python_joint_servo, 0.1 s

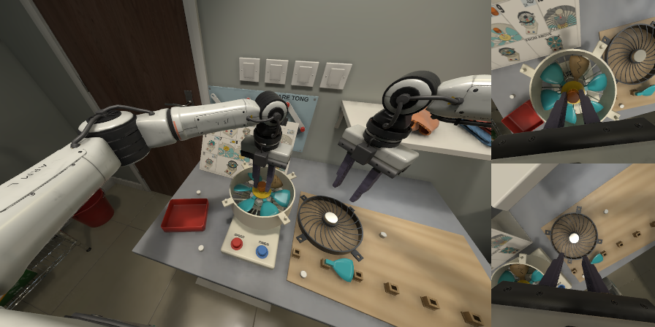R joints 115 40 -115 97 -72 80 -77, 482 -206 228, 0 0 -100, -78 -62 0, 45. L joints 87 12 -85 77 -94 93 -131, 502 24 173, 0 0 -100, -27 -96 0, 29. Torso joints 390. Base. Head 10 42. Camera 152 15 585, 73 13 -67, 18 -98 0
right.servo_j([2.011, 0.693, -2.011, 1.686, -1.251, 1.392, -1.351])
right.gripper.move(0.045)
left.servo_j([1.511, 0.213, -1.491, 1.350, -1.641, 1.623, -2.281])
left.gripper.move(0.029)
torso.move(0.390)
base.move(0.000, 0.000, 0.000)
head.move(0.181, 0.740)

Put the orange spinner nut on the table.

right.servo_j([2.011, 0.693, -2.011, 1.688, -1.252, 1.392, -1.350])
left.servo_j([1.493, 0.212, -1.459, 1.351, -1.665, 1.647, -1.898])
left.gripper.move(0.000)
head.move(0.183, 0.739)
